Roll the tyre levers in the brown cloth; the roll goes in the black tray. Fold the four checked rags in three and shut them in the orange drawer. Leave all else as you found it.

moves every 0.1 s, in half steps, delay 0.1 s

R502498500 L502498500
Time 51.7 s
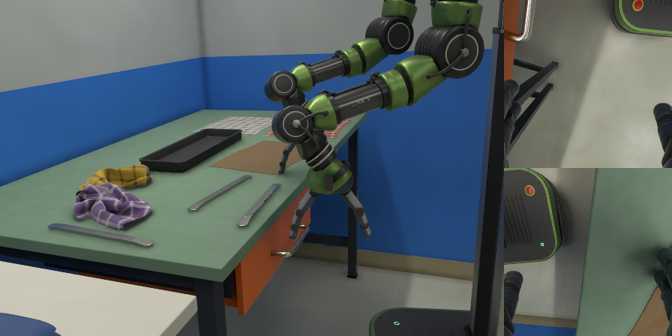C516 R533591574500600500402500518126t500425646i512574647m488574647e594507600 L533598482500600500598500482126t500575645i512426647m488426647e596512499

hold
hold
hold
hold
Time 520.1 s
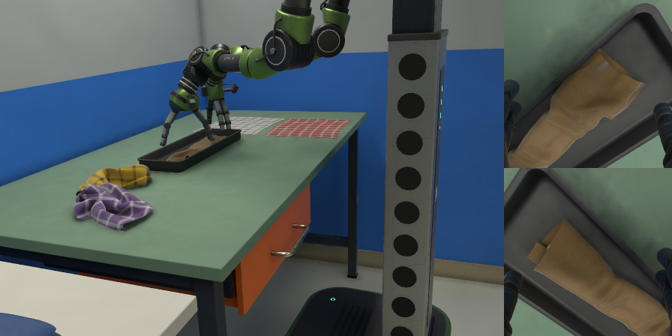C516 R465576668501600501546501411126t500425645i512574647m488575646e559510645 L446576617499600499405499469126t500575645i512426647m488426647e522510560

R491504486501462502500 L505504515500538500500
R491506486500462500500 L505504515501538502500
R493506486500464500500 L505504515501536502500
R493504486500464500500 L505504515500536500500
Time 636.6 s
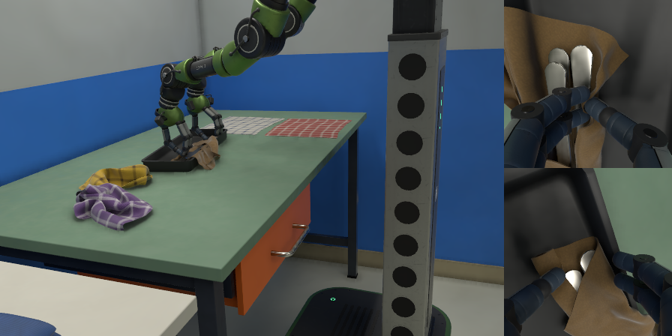C516 R459586676536591479578458454046t500469645i512532647m488532646e529494659 L439587624525596490411527535000t500506646i512493647m488496647e504503571

Ri500486496m500485498
hold
R499508503m500485498
hold
Rm500485499
Rt500501500
R499508503501500502500
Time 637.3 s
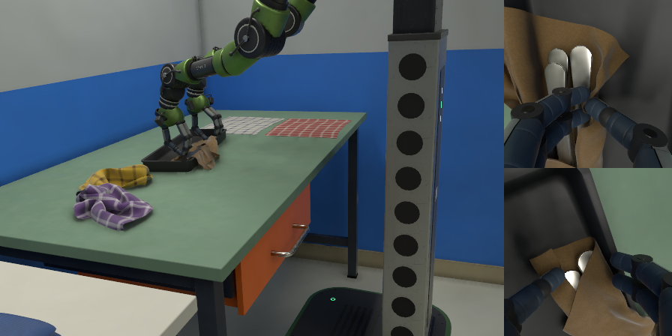C516 R459586676536591479578458454045t500469645i512530647m488531646e528493659 L439587624525596490411527535000t500506646i512493647m488496647e504503571

R499508503499500498500
R499506503497500495500m500485498
R499506503497500495500
Rm500485498
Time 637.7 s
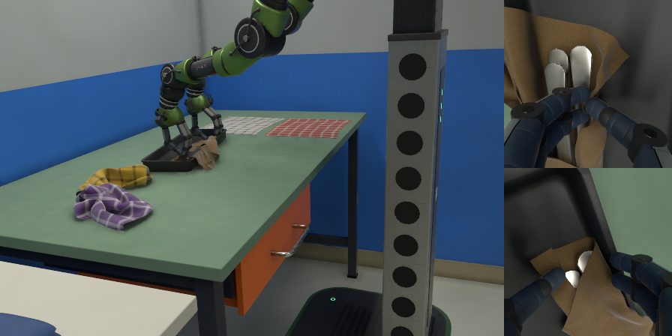C516 R458586676539589477577455455040t500469645i512528646m488525646e524490660 L439587624525596490411527535000t500506646i512493647m488496647e504503571

Ri500489498m500504501
R504504498t500499500m500511502
Ri500490499m500512501
L502500499
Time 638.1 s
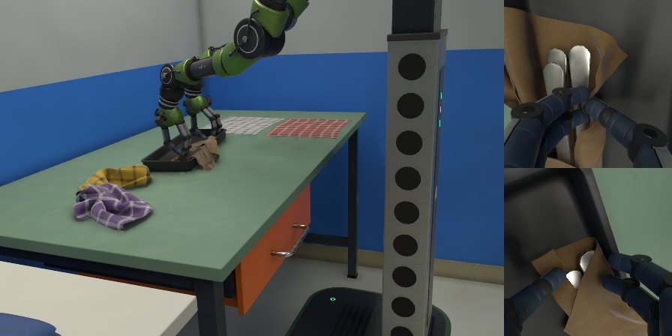C516 R458586677540589476576454455039t500469645i512528645m488523646e523489661 L439587624526596490411528535000t500506646i512493647m488496647e504503571

hold
Ri500492500
hold
Rt500493500i500501501m500508500
R507506497503500505500t500484500i500512501m500516500
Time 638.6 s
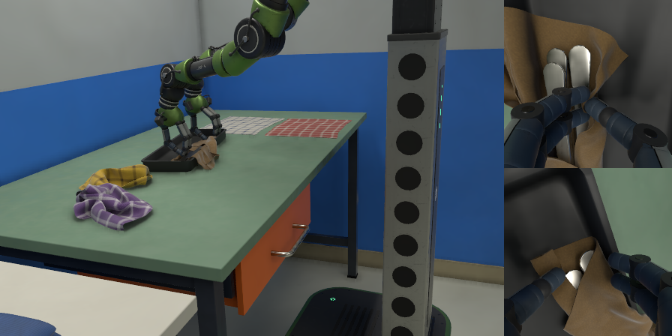C516 R458586677540589477576454455043t500469645i512528646m488530646e523489661 L439588624526596490411528535000t500506646i512493647m488496647e504503571

R511504495503500507500t500482500i500519501m500518500
R514504493506500508500t500481500i500520500
R513504494506500508500t500480500i500512500
R513506494505500506500t500480499i500505499
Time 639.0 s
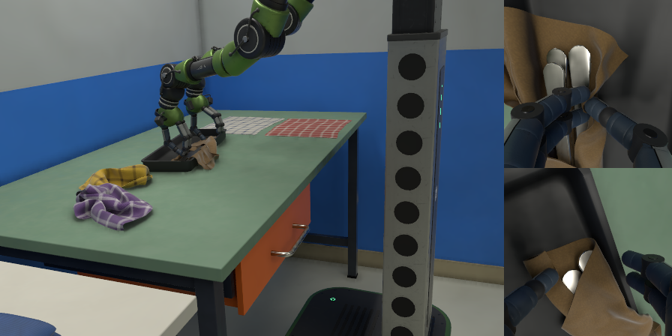C516 R458586676537590478578457454068t500461645i512544647m488547647e528493659 L439587624525596490411528535000t500506646i512493647m488496647e504503571

R511508495503500507500t500481499
R513508494503500505500t500483498
R514508496503500505500t500485499
R515508495503500505500t500486499
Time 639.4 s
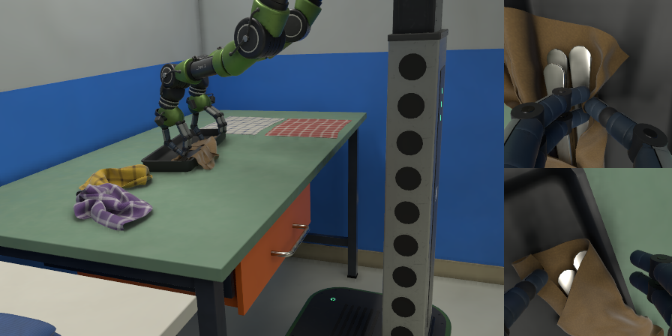C516 R459586675531593482580464453082t500449645i512549646m488549646e536499656 L439587624525596490411528535000t500506646i512493647m488496647e504503571

R515508495503500505500
R516508492503500505500t500491499
R516508492502500504500
R516506492504500503500t500495500
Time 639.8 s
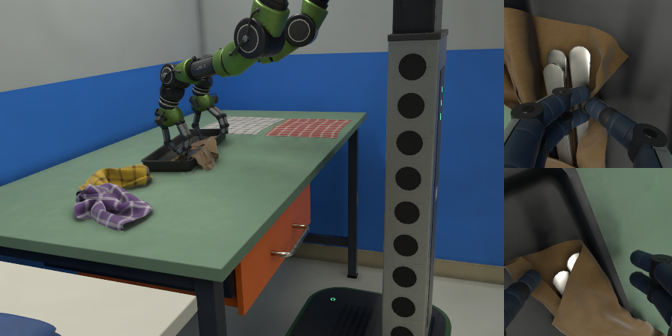C516 R461586675527595484582468452088t500444645i512549646m488549646e540502655 L439587624525596490411528535000t500506646i512493647m488496647e504503571

R514506493504500503500t500498500
Rt500501501
Rt500504501
Rt500506501
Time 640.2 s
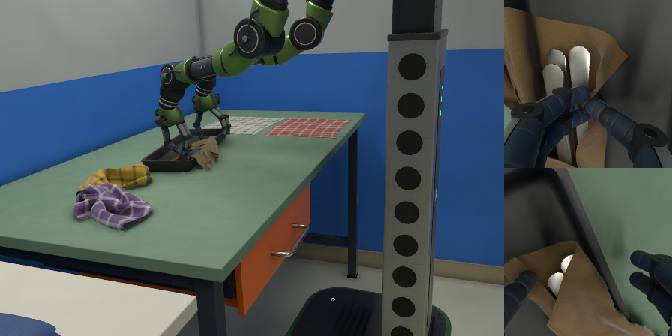C516 R462586674524596486583472452091t500440645i512549646m488549646e544504653 L439588624526596490411528535000t500506646i512493647m488496647e504503571

Rt500506501
Rt500506500
Rt500506500
hold
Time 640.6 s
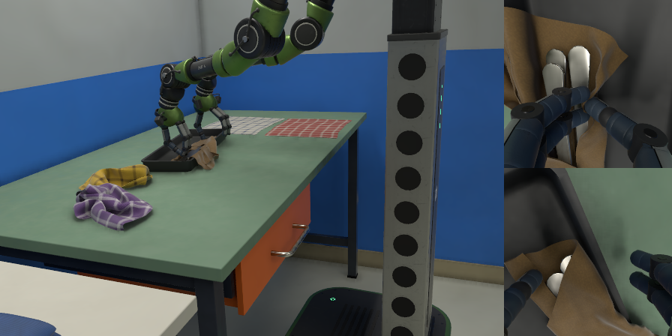C516 R462586674524596486583472452085t500446645i512549646m488549646e544504653 L439588624526596490411528535000t500506646i512493647m488496647e504503571

Rt500504500
Rt500502501
hold
hold
hold
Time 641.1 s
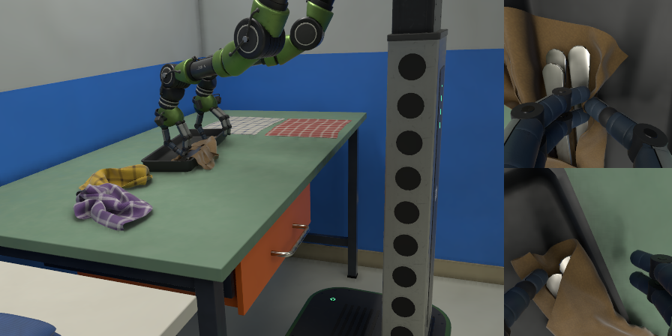C516 R462586674525596486583472452080t500451646i512549646m488549646e544504653 L439588624526596490411528535000t500506646i512493647m488496647e504503571

hold
R504500498
R504496498t500499500
R503488501
R502480504
R501480515498502501500
R499484527498504501500
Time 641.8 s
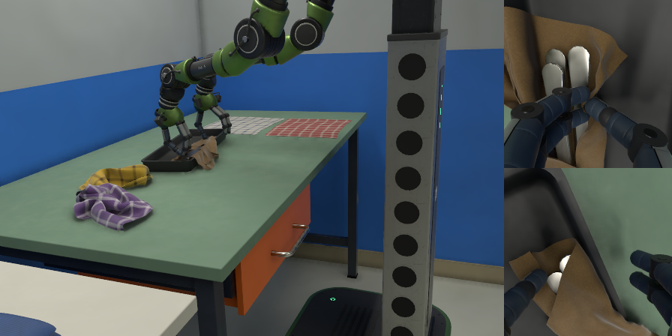C516 R463585674525596486583471452081t500451646i512549646m488549646e545504653 L439588624526596490411528535000t500506646i512493647m488496647e504503571

R500490538
R500494542500504500500
R500500542500504500500
R498506538
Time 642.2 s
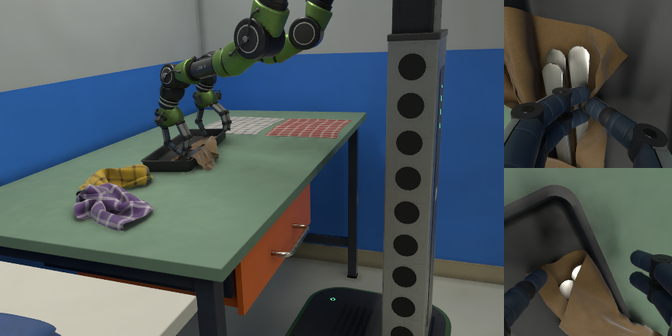C516 R462583680525596484582471450081t500451646i512549646m488549646e544503655 L439588624526596490411528535000t500506646i512493647m488496647e504503571

R499514531
R501518522
R501516511
R501512506
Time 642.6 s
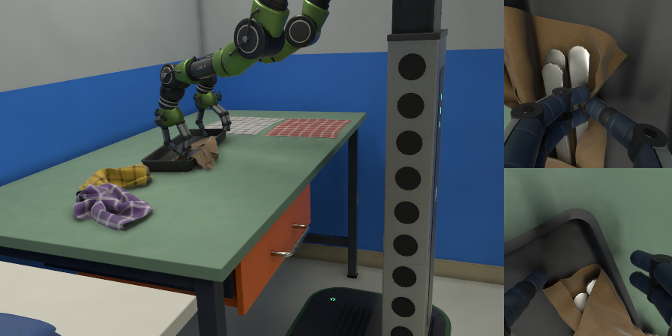C516 R462586685524596484581471449081t500451646i512549646m488549646e541502658 L439588624526596490411528535000t500506646i512493647m488496647e504503571

hold
hold
R504502500500502500500
Rt500498499
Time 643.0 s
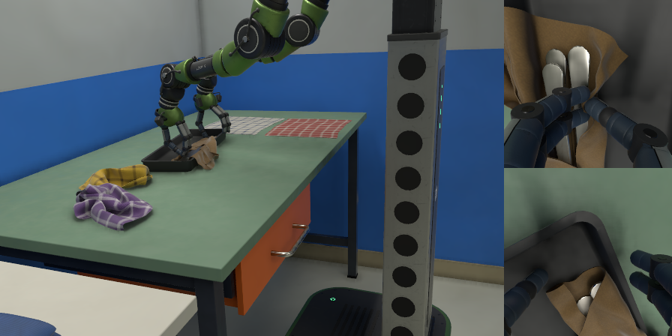C516 R462587686524596484581471449080t500452646i512549646m488549646e541501658 L439588624526596490411528535000t500506646i512493647m488496647e504503571

hold
R504502498t500497499
R504502498t500497500
R504504498
R504506498
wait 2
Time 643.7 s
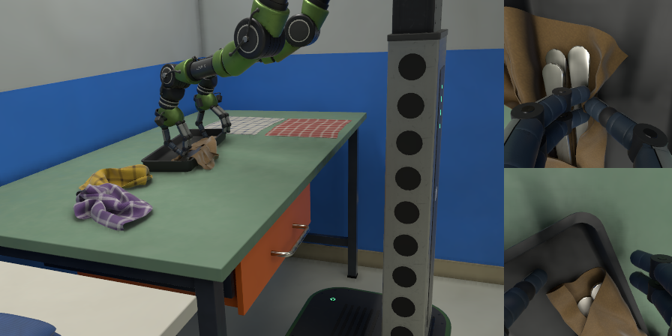C516 R462587686523596484581472449081t500451645i512549646m488549646e541501658 L439588624525596490411528535000t500506646i512493647m488496647e504503571

R505506497t500496500
hold
Rt500496501
Rt500495501
hold
R505508497
hold
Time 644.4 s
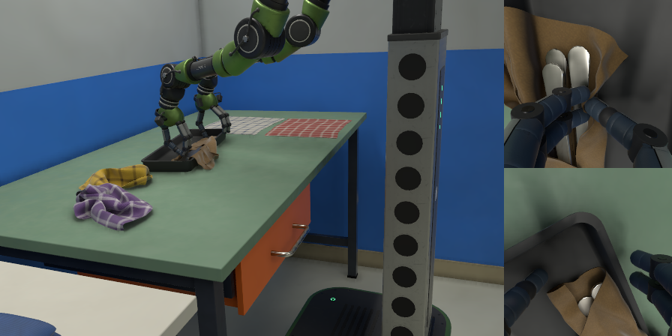C516 R462587686523596485581473448080t500451646i512549646m488549646e541502658 L439588624525596490411528535000t500506646i512493647m488496647e504503571

R505508497t500494500
R512508497
R517506494
R522506494
R526504494t500495499
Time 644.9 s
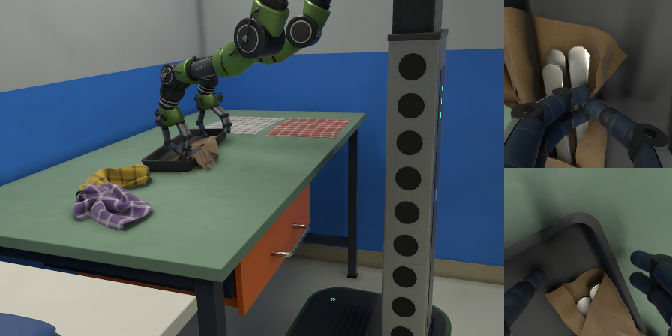C516 R463587686522596485581473448083t500448646i512549646m488549646e542502658 L439588624526596490411528535000t500506646i512493647m488496647e504503571

R529504495t500498499
R529502495
R526502494t500503500
R525502493t500504501
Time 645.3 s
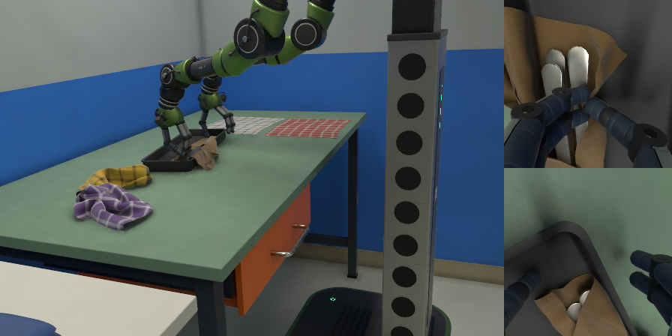C516 R466587685523596485581473449087t500444645i512549646m488549646e546504657 L439588624526596490411528535000t500506646i512493647m488496647e504503571

R525502493t500504501
R525502493t500504501
R525502493t500504501
R524502491
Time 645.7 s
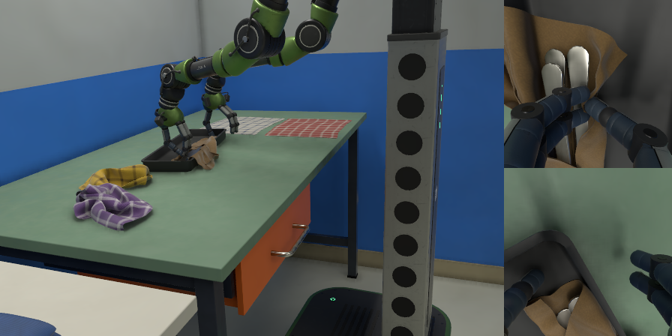C516 R470587684523596485581472448083t500448645i512549646m488549646e550506655 L439588624526596490411528535000t500506646i512493647m488496647e504503571

R524502491t500503500
R524502491
R524502491t500502500
R523500492
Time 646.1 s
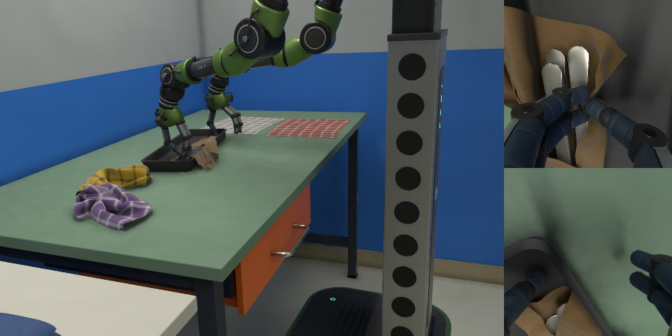C516 R473587683523596484581472448081t500451645i512549646m488549646e553507655 L439588624526596490411528535000t500506646i512493647m488496647e504503571

R516500492
hold
Rt500499500
hold
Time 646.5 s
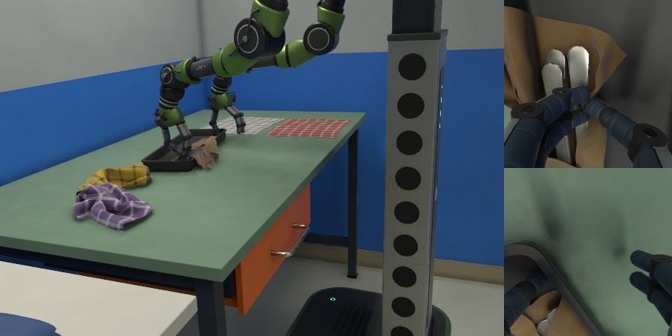C516 R475587682524596484581472448081t500451646i512549646m488549646e555508654 L439588624526596490411528535000t500506646i512493647m488496647e504503571

hold
R502490499
R504478498t500499500
R502458499
R502442499
R502444499
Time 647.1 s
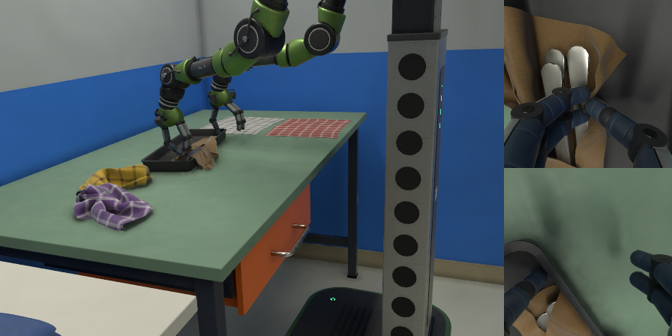C516 R475582683524596484581471449081t500450646i512549646m488549646e556509653 L439588624526596490411528535000t500506646i512493647m488496647e504503571

R503454496
R501472497
hold
R502494499
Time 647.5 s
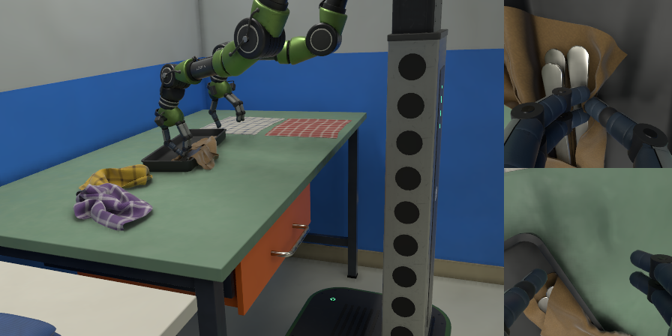C516 R475576682524596484581471449081t500450646i512549646m488549646e557509653 L439588624526596490411528535000t500506646i512493647m488496647e504503571

hold
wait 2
R500500500
R497502499
R494506501
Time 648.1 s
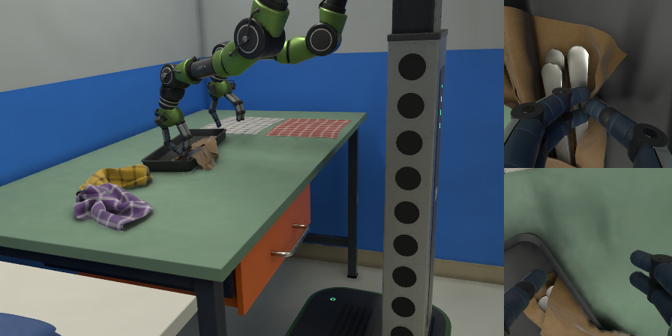C516 R475576682524596484581471449081t500450646i512549646m488549646e557509653 L439588624526596490411528535000t500506646i512493647m488496647e504503571

R491510500
R487516500503498501500
R485520501
R488524499
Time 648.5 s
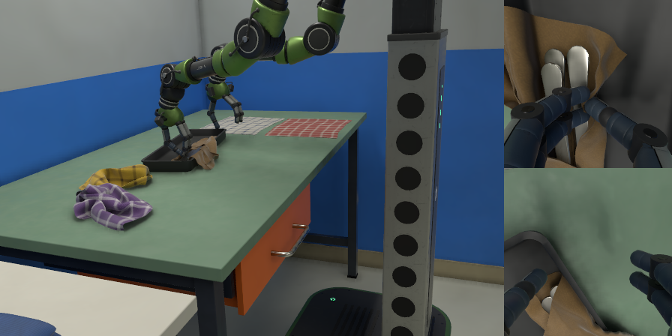C516 R473578683524596485581471449081t500450646i512549646m488549646e556508653 L439588624526596490411528535000t500506646i512493647m488496647e504503571

R493526499
R499530498
R505530497
R514522496
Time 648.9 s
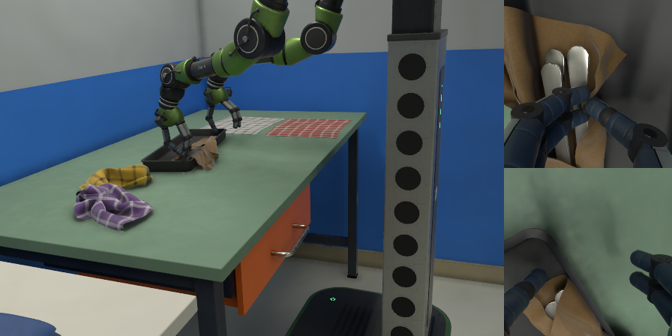C516 R472582683524596485581472449081t500450646i512549646m488549646e553508654 L439588624526596490411528535000t500506646i512493647m488496647e504503571

R523514493
R530506493
R533500491
R533498491
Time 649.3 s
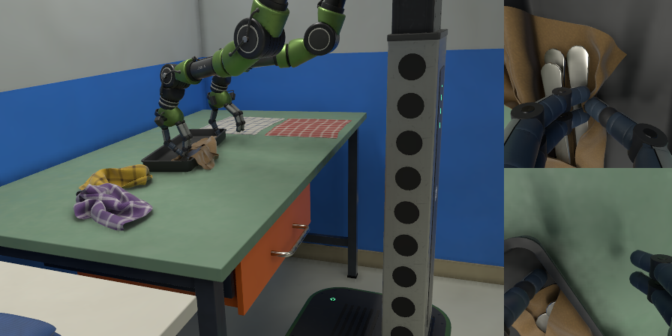C516 R475585682524596485581472449081t500450646i512549646m488549646e556508653 L439588624526596490411528535000t500506646i512493647m488496647e504503571

R533498491
R534500488
R536500487
R535500486t500502500
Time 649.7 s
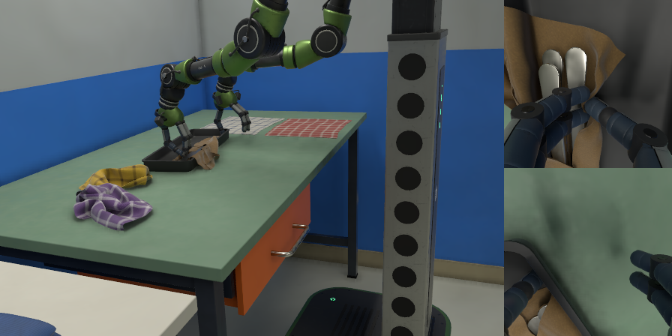C516 R481585680524596485581472449084t500448645i512549646m488549646e563510651 L439588624526596490411528535000t500506646i512493647m488496647e504503571

R533500486t500503500
R528500489
R524498491
R519498493t500503500
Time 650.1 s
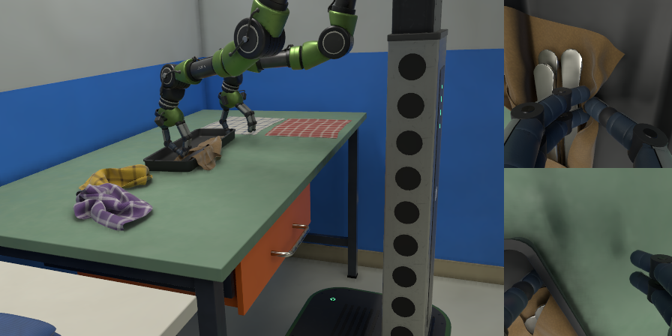C516 R485585679524596485581472449083t500449645i512549646m488549646e566511650 L439588624526596490411528535000t500506646i512493647m488496647e504503571

hold
R507500497
Rt500503501
hold
Rt500504501
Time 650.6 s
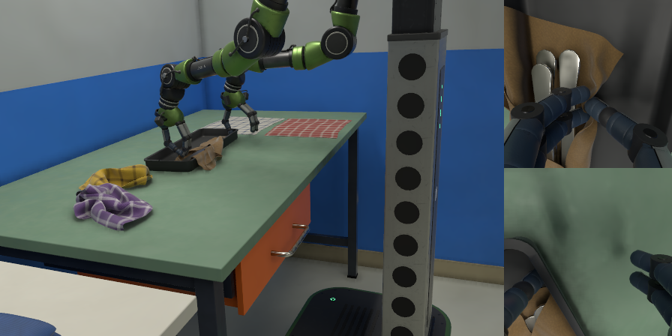C516 R487585678524596485581472449082t500449646i512549646m488549646e569512649 L439588624526596490411528535000t500506646i512493647m488496647e504503571

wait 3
R500496500
R496494500
R492486502t500502500
R489478501
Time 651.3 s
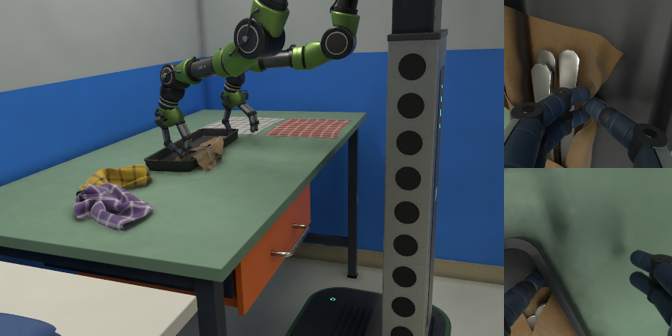C516 R487585678524596485581472449081t500451646i512549646m488549646e568512649 L439588624526596490411528535000t500506646i512493647m488496647e504503571

R488466499
R489456496t500498499
R490448494
R492448493t500498500
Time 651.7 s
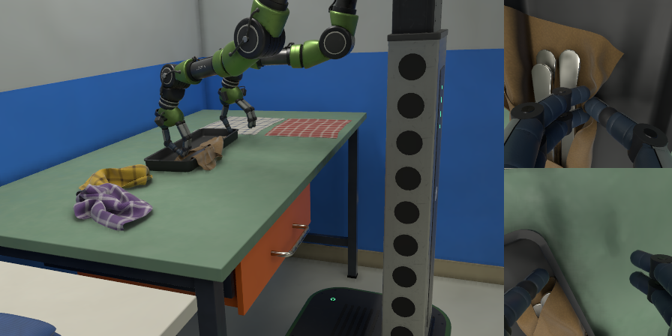C516 R485580678524596485581472449080t500452646i512549646m488549646e567512649 L439588624526596490411528535000t500506646i512493647m488496647e504503571

R494452492
R495458494
R496470495
R498480496
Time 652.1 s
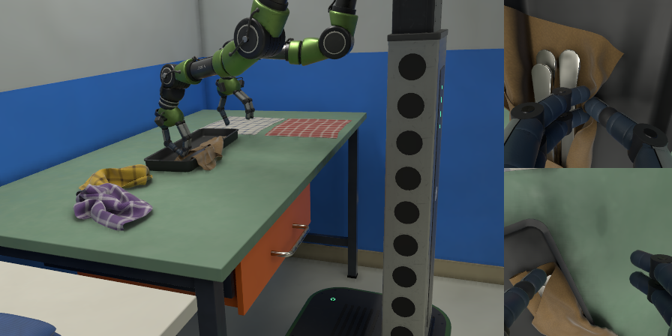C516 R483573677524596485581472449082t500450646i512549646m488549646e567512649 L439588624526596490411528535000t500506646i512493647m488496647e504503571

R499488498
hold
hold
hold
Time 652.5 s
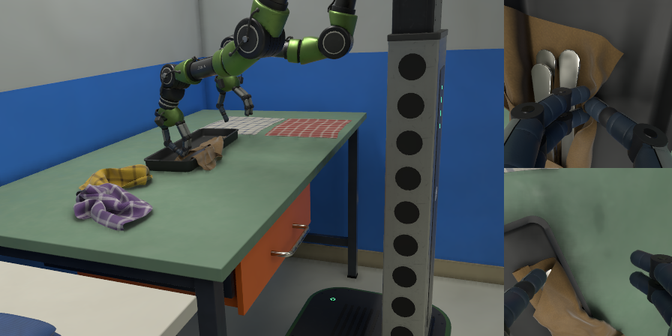C516 R483570677524596485581472449082t500450646i512549646m488549646e566511649 L439588624526596490411528535000t500506646i512493647m488496647e504503571

R500498500t500504500i500495500m500495500
R496500500501500502500t500511500i500488500m500487500
R490502502502498504500t500511500i500488500
R482504504503498505500t500512500i500488500m500488500
R474504506503496507500t500512500i500488500m500488500
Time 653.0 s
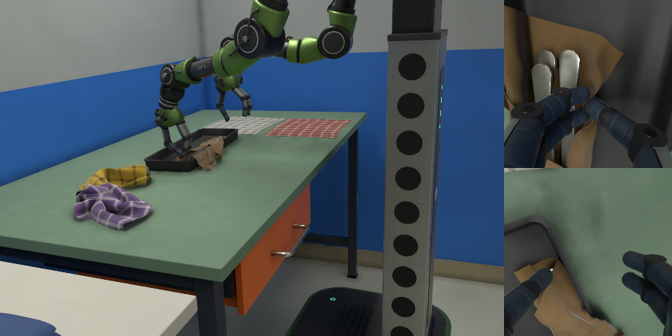C516 R482570677523596486582473449061t500460646i512538646m488538646e565511649 L439588624526596490411528535000t500506646i512493647m488496647e504503571

R468504508504496509500t500512500i500488500m500488500
R465506510504496509500t500512500i500488500m500488500
R463508511507496510500t500513500i500488500m500488500
R462508509507494510500t500503499i500498500m500498500
